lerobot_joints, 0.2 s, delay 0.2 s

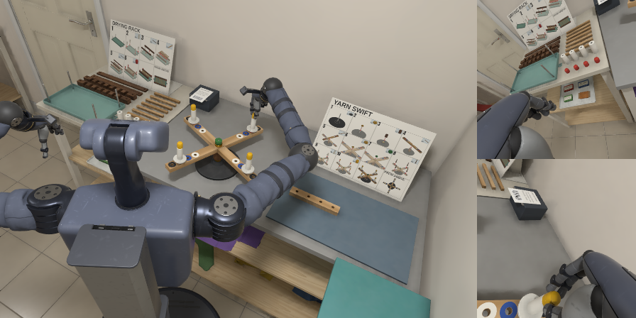R joints 93 49 -78 70 82 -66 12, 689 -330 190, -1 5 -100, 98 18 0, 13, tips 16 32 124, 23 60 127, 5 60 125, -10 43 56, -22 42 51. L joints 77 98 -46 132 91 -82 37, 380 372 242, 0 0 -100, -100 0 0, 96, tips 15 12 123, 21 -106 124, 4 -106 125, -13 -107 122, -28 -104 102. Torso joints 617. Base. Camera -444 -218 1009, 72 -4 -69, 1 -100 7
{"right_j1.pos": 92.6, "right_j2.pos": 49.1, "right_j3.pos": -78.2, "right_j4.pos": 70.0, "right_j5.pos": 82.4, "right_j6.pos": -66.4, "right_j7.pos": 11.7, "right_grip.pos": 14, "right_thumb_x.pos": 15.5, "right_thumb_y.pos": 31.9, "right_thumb_z.pos": 124.5, "right_index_x.pos": 23.4, "right_index_y.pos": 60.2, "right_index_z.pos": 126.6, "right_middle_x.pos": 4.5, "right_middle_y.pos": 60.5, "right_middle_z.pos": 125.0, "right_ring_x.pos": -9.8, "right_ring_y.pos": 42.9, "right_ring_z.pos": 55.6, "right_little_x.pos": -22.0, "right_little_y.pos": 41.8, "right_little_z.pos": 51.0, "left_j1.pos": 76.7, "left_j2.pos": 98.1, "left_j3.pos": -45.8, "left_j4.pos": 132.2, "left_j5.pos": 90.7, "left_j6.pos": -81.5, "left_j7.pos": 36.6, "left_grip.pos": 100, "left_thumb_x.pos": 15.1, "left_thumb_y.pos": 12.0, "left_thumb_z.pos": 123.1, "left_index_x.pos": 21.1, "left_index_y.pos": -105.7, "left_index_z.pos": 124.2, "left_middle_x.pos": 4.0, "left_middle_y.pos": -106.2, "left_middle_z.pos": 125.3, "left_ring_x.pos": -12.5, "left_ring_y.pos": -106.9, "left_ring_z.pos": 121.5, "left_little_x.pos": -28.1, "left_little_y.pos": -104.4, "left_little_z.pos": 102.2, "t1.pos": 617.1, "forward.pos": 0.0, "left.pos": 0.0, "turn_left.pos": 0.0}

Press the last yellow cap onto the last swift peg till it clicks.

{"right_j1.pos": 93.3, "right_j2.pos": 49.8, "right_j3.pos": -78.6, "right_j4.pos": 73.1, "right_j5.pos": 79.8, "right_j6.pos": -66.4, "right_j7.pos": 13.9, "right_grip.pos": 24, "right_thumb_x.pos": 15.5, "right_thumb_y.pos": 27.0, "right_thumb_z.pos": 124.7, "right_index_x.pos": 22.2, "right_index_y.pos": 65.6, "right_index_z.pos": 126.6, "right_middle_x.pos": 4.6, "right_middle_y.pos": 65.9, "right_middle_z.pos": 125.3, "right_ring_x.pos": -10.7, "right_ring_y.pos": 42.6, "right_ring_z.pos": 55.6, "right_little_x.pos": -21.6, "right_little_y.pos": 41.8, "right_little_z.pos": 51.1, "left_j1.pos": 76.7, "left_j2.pos": 98.0, "left_j3.pos": -45.7, "left_j4.pos": 132.2, "left_j5.pos": 90.7, "left_j6.pos": -81.6, "left_j7.pos": 36.7, "left_grip.pos": 100, "left_thumb_x.pos": 15.1, "left_thumb_y.pos": 12.0, "left_thumb_z.pos": 123.1, "left_index_x.pos": 21.1, "left_index_y.pos": -105.7, "left_index_z.pos": 124.2, "left_middle_x.pos": 4.0, "left_middle_y.pos": -106.2, "left_middle_z.pos": 125.3, "left_ring_x.pos": -12.5, "left_ring_y.pos": -106.9, "left_ring_z.pos": 121.5, "left_little_x.pos": -28.1, "left_little_y.pos": -104.4, "left_little_z.pos": 102.2, "t1.pos": 617.1, "forward.pos": 0.0, "left.pos": 0.1, "turn_left.pos": 0.0}
